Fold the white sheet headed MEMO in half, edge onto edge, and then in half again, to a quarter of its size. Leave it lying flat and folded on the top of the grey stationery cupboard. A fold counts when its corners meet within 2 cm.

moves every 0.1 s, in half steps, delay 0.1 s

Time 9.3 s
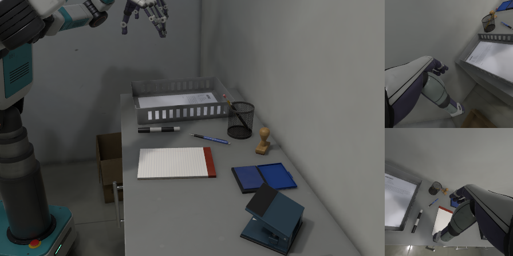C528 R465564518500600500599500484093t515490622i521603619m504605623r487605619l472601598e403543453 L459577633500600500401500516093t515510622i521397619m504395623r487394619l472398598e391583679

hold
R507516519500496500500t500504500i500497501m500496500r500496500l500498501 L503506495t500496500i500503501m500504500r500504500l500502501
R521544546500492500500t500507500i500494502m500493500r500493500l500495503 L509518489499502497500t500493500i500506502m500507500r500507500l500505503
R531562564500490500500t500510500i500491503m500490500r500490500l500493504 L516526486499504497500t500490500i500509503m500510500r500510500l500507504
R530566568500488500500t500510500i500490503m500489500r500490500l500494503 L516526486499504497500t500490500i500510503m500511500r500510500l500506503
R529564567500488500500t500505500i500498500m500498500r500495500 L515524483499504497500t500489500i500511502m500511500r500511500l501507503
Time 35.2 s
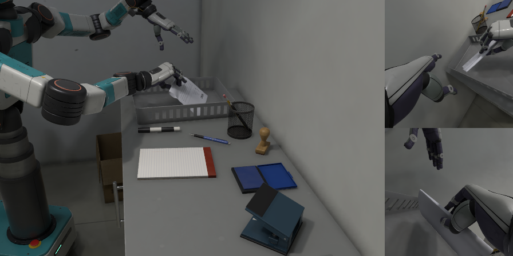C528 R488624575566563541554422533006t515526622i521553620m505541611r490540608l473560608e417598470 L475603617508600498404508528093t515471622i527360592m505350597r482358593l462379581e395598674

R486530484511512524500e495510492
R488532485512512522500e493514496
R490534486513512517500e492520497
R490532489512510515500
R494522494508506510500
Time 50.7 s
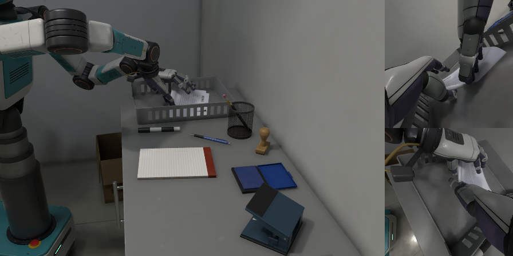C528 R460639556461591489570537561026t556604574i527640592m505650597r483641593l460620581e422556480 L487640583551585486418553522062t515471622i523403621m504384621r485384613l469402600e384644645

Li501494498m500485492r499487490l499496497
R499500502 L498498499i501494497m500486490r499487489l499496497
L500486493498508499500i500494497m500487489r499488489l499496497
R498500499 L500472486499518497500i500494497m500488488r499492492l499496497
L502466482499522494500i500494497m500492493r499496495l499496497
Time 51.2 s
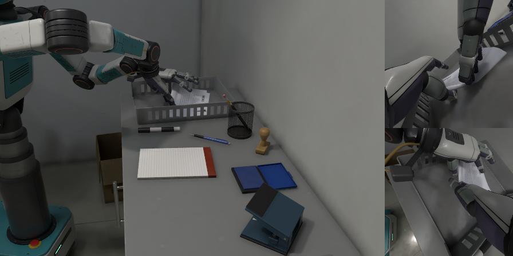C528 R460639556461591489570537561026t556604574i527640592m505650597r483641593l460620581e422556481 L487639582551585484419553524079t515471622i524393618m504360607r483363598l467395596e385644646

L500466481498524496500i501494497l498495496
Rm499500500 L499470478499526497500i501494497m500497498l498495495
L499472476498528499500i501494496m500498497l498496496
L500476474500530500500i500493496l499496496
L499478471502530501500i500493495l499496496
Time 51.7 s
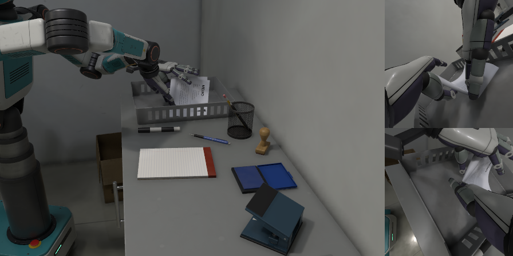C528 R460639556461591489570537561026t556604574i527640592m504650597r483641593l460620581e422556480 L487631576548583472428556542089t515471623i525384613m504351598r482359593l465387590e392634654

L498482468502526504500i501491494l499496496
L500488467503522507500l499497496
L501494465505520508500i501495496l499497496
Rm500500501 L499498464506516509500i500495495m500500499l499497496
L499500476506510506500i500495495l499497496
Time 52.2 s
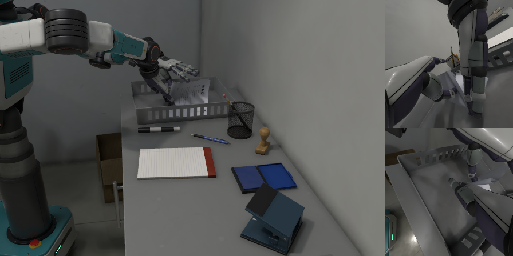C528 R460639556461591489570537561026t556604574i527640592m504650597r483641593l460620581e422556480 L487627567537586465438551559093t515471622i526373606m504350597r482359593l463382584e402625656

Li500495495l499498497
Li501495495
Li501492492
Li501493493
hold
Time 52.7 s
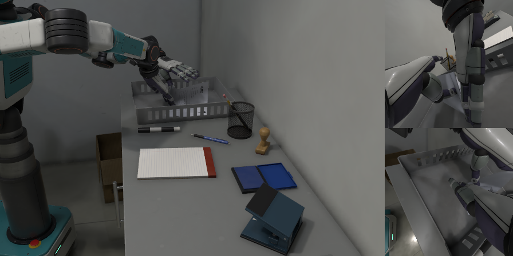C528 R460639557461592489570537561026t556604574i527640592m504650597r483641593l460620581e422556481 L486628564533588465439548563093t515471622i526364597m504350596r482359593l462379580e404624654

Rm500499500
L503500495i500499499
hold
hold
R499498502 L499498502
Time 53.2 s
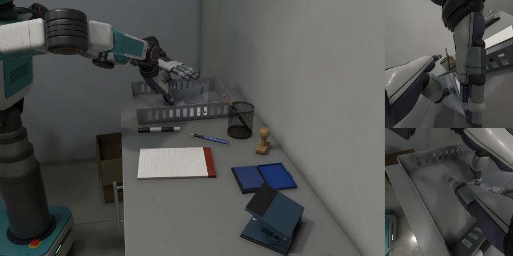C528 R460639556461591489570537561025t556604574i527640592m505649597r483641593l460620581e422556480 L487628564533588465439548563093t515471622i527360592m504350596r482359593l462379580e405624653

hold
hold
R497494498m500500501
R491488492 L498500499500498500500
R485482479494492501500 L499502497501494498500
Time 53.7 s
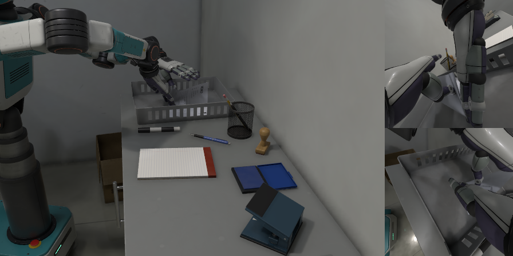C528 R460638556461591489570537561025t556604574i527640592m504649597r483641593l460620581e422556480 L487628564533588465439548563093t515471622i527360592m504350596r482359593l462379580e405624654

R481480467488486500500m500500499 L501502494501488498500
R480480464486482500500 L501504494501484498500
R485478464486478500500e491478492 L499504494502484497500
R497480467486474500500e493478500 L500502493502484497500
R507480469482474498500m500500501e497486505 L501502494502484497500
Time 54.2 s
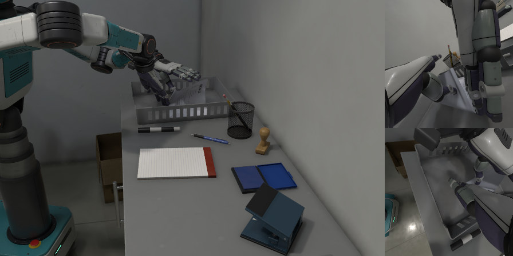C528 R455633547464589473560544567025t556604574i527640592m504649597r483641593l460620581e420551476 L488629562539587471433549556093t515471622i527360592m504350596r482359593l462379580e404628650

R514484471482472498500e500494507 L501506494502484497500
R516478470483470497500 L499500494502486497500
R514478471483472497500m500501500 L497502493502486497500
R516482470483472497500 L501506494502486497500
R518480471483470497500 L502502497501490498500
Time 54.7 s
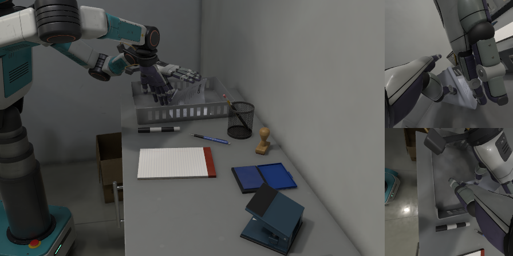C528 R460628537476584451542554573026t556604574i527640592m504650597r483641593l460620581e419548478 L488630561545586478427550547093t515471622i527360592m504350596r482359593l462379580e403634643

R514482473485472498500
R510490485491484499500m500501499
R503496495
R498498499498500499500
hold
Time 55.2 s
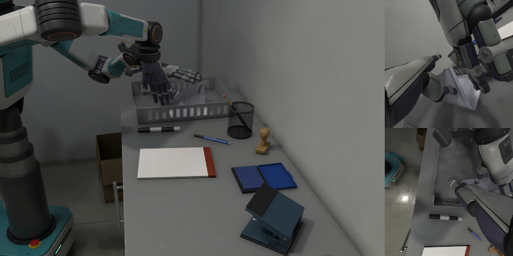C528 R463625532486580441531560574026t556604574i527640592m504651596r483641593l460620581e419547479 L488630561546586480426550545093t515471622i527360592m504350596r482359593l462379580e403636641

hold
hold
L497498501
R497500501 L495498504
hold
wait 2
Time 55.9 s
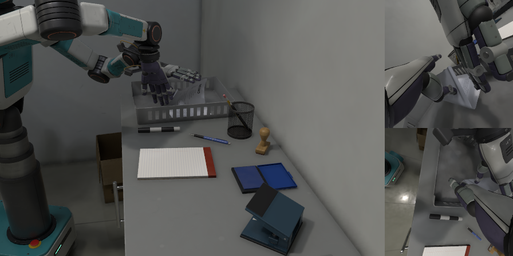C528 R463625532486579441532560573026t556604574i527640592m504651596r483641593l460620581e419547479 L488630561546586480426550545093t515471622i527360592m504350596r482359593l462379580e403636642

L502504489500504500500
L504508479500506500500
L506510475500508500500
L505510477500508500500
L502514478500508500500
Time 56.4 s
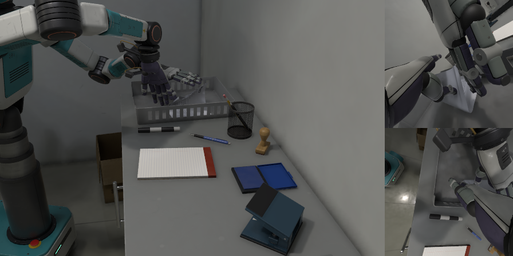C528 R463625532486579441532560573026t556604574i527640592m504651596r483641593l460620581e419547479 L489632557545586478428550548093t515471622i527360592m504350596r482359593l462379580e404636640

L501516479
L500516488500502500500
L499516494497500501500
L498516503496496502500
L497514512496492502500
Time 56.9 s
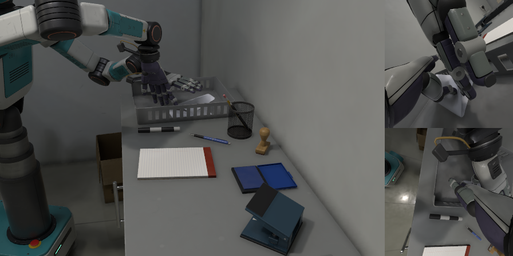C528 R463625532486579441532560573026t556604574i527640592m504651596r483641593l460620581e419547479 L489636553544586476429550550093t515471622i527360592m504350596r482359593l462379580e404637638

L497510517495492504500
L496506518493494503500
hold
hold
L500498500
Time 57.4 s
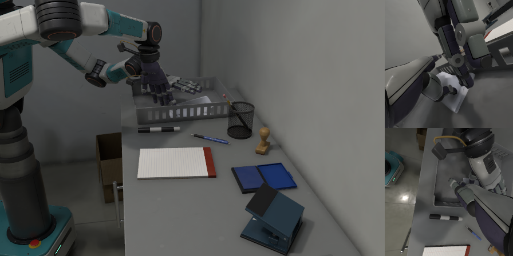C528 R463625532486579441532560573026t556604574i527640592m504651596r483641593l460620581e419547479 L488639557543587475425550544093t515470622i527360592m504350596r482359593l462379580e400639639

hold
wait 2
R517498496500494500500
R533498492500488500500e505508508
R539498491500488500500e505508510
R538498493500488500500
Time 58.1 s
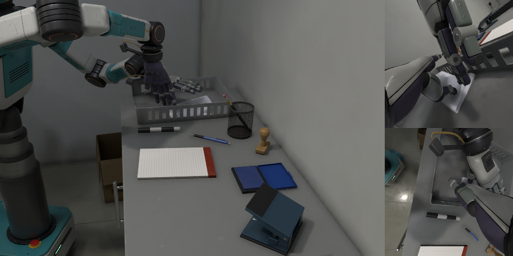C528 R466625531489579440528560575026t556604574i527640592m504651596r483641593l460620581e420548480 L488639557543586475426550544093t515470622i527360592m504350596r482359593l462379580e400639639

R536498492500486500500
R534500491500486500500
R523508493
R512518496500496500500
R504524498
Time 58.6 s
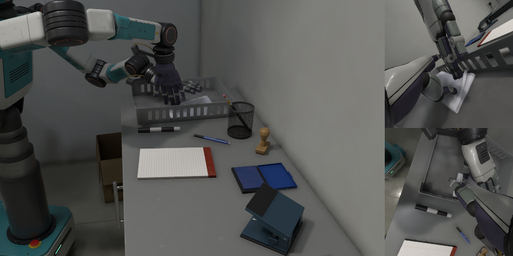C528 R476626529495579439520560577026t556604574i527640592m504651596r483641593l460620581e422552483 L488639557543586475426550544093t515470622i527360592m504350596r482359593l462379580e400639639

R497526498
R494526499
R493526496e499502497
R495516497
hold
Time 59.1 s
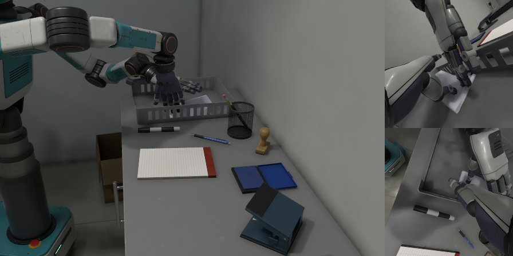C528 R475633528495579440519560578026t556604574i527640592m504651596r483641593l460620581e423555482 L488639557543586475426550544093t515470622i527360592m504350596r482359593l462379580e400640639

Rm501499501
R500500500
Rm501498502
Rm501497503
L501490503502496504500
